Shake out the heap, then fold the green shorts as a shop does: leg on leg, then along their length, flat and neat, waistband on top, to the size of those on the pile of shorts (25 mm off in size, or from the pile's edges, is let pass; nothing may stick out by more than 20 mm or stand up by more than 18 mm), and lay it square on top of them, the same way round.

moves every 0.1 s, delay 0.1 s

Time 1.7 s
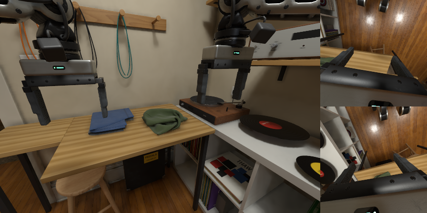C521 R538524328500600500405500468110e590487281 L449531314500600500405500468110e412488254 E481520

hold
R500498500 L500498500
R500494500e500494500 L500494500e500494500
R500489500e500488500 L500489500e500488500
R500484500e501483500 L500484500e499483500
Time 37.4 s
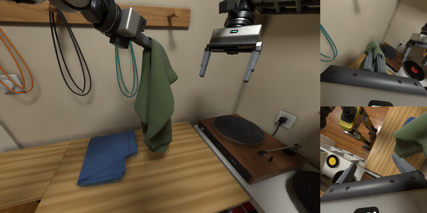C530 R542523334472588461424505565104e584488290 L490503357558542570577500436009e415484261 E486529

R496502506492515501500e501508507 L495499505500501499500
R496501506492514501500e504510507 L495498506500501499500
R497501506492514501500e504509506 L495498506500501500500
R497501507492515501500e502506504 L495498505500502500500
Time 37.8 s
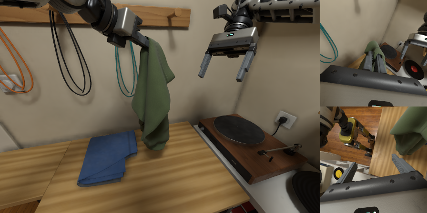C530 R540524337462582458440513579101e584491293 L488503360559542569576500435009e413488264 E486529

R496501506492515502500e501504502 L495499505
R495501507492515502500e502504502 L495498505
R495501507492514503500 L496498504501501500500
R495501507493514504497 L497498504
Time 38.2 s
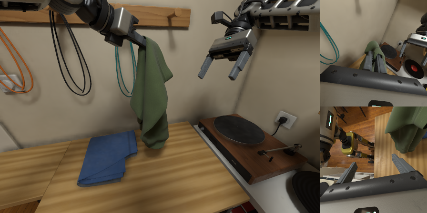C530 R538524340451576458458522588101e585493294 L486502362561542567574500433009e413490266 E486529

R494501507493514506500 L497499503500501500500
R492500506493513508500 L498499502
R492501507493513508500 L498499502
R492501508493513508500 L498499502
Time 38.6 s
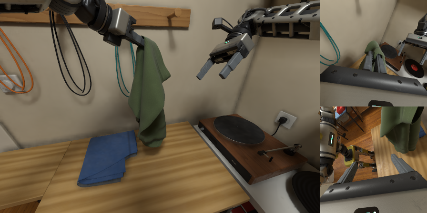C530 R535524343436567461475529592098e588496294 L485502364561542566573500432009e412492268 E486529

R491500508493513509500 L498499502
R491500508493513509500 L498499502500501499500
R492500508493513508500 L498499502
R492500508494513508497 L498499502
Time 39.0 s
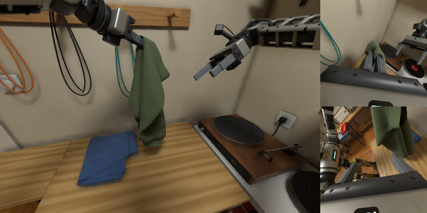C530 R532525346422554469489537592098e592499293 L484502364562542566573500432009e412493268 E486529

R493500508494514508500 L498499502
R493500508493514508500 L499499501
R493500508493513509500 L498498502501501500500
R493500509494513509500 L498498502
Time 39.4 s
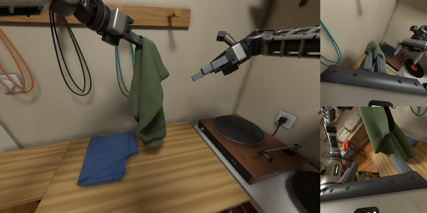C530 R528525350411541481502546589095e597502291 L483502365562542566573499431009e412494269 E486529

R493500509493513508500 L498499502
R493500509493513508500 L498499502500500500500
R494500509493513508497 L498499502
R494501509493513508500 L498499502500501500500
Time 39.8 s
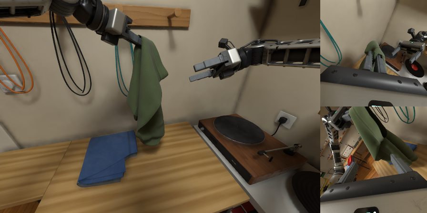C530 R525525354404528496513556582095e602505288 L482502366563542565572500431009e412495270 E486529

R494501509494514508500 L498499502
R494500509494514509500
R494500509493513509500 L499499501
R495501509493513508500 L498499502
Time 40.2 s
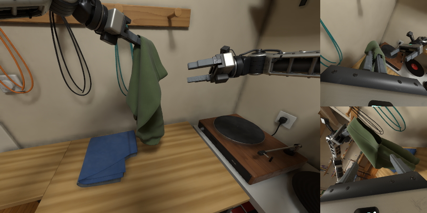C530 R523525358402516513521566573092e606509285 L482502367563542565571500430009e412496271 E486529

R495500509493513508500 L498499502
R495500508494513508500 L499499501500501500500
R496501507495511507500 L499499501
R497501506496507505500
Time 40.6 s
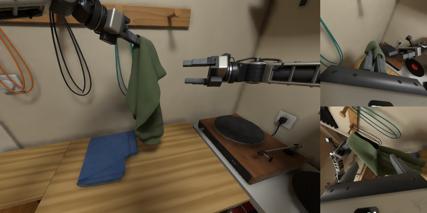C530 R520526362405506531525575561092e609512283 L481501368564542564571500430009e413496271 E486529

R499501504498504502500 L499499501
hold
R500499499500500500500
hold
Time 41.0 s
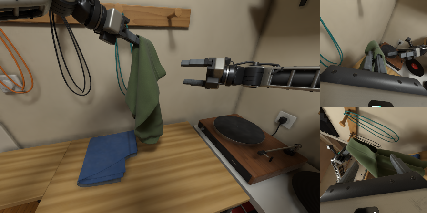C530 R520526364407504538526579556092e610514283 L481501369564542564571500429009e413497272 E486529

hold
hold
hold
hold
hold
